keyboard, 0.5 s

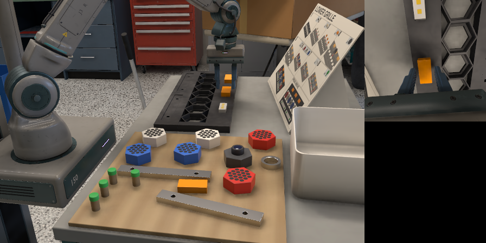R 117 393 1154, 0 100 -1, -99 1 17, 37. Camera 1276, -2 41 91, 100 5 0

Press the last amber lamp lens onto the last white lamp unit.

> a23 r19 s102 q1 z33
